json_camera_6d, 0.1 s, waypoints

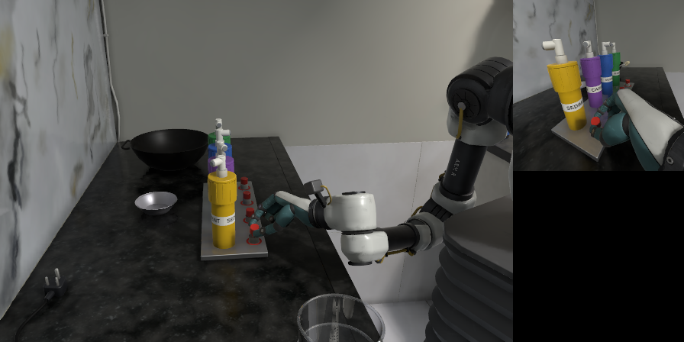R 0 121 909, -76 60 22, -26 -61 74, 5, tips 16 33 124, 17 62 125, 7 45 63, -10 43 56, -22 42 51. Base. Camera 503, 0 -93 -37
{"arm": {"position": [0.000, 0.121, 0.909], "rotation": [-0.587, -0.510, -0.629, -0.265, -0.613, 0.745], "gripper": 0.005, "thumb": [0.016, 0.033, 0.124], "index": [0.017, 0.062, 0.125], "middle": [0.007, 0.045, 0.063], "ring": [-0.010, 0.043, 0.056], "little": [-0.022, 0.042, 0.051]}, "base": [0.000, 0.000, 0.000]}

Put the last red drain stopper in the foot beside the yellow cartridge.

{"arm": {"position": [-0.002, 0.124, 0.917], "rotation": [-0.643, -0.609, -0.464, -0.278, -0.379, 0.883], "gripper": 0.000, "thumb": [0.017, 0.049, 0.118], "index": [0.019, 0.044, 0.119], "middle": [0.007, 0.045, 0.065], "ring": [-0.010, 0.043, 0.056], "little": [-0.021, 0.042, 0.051]}, "base": [0.000, 0.000, 0.000]}
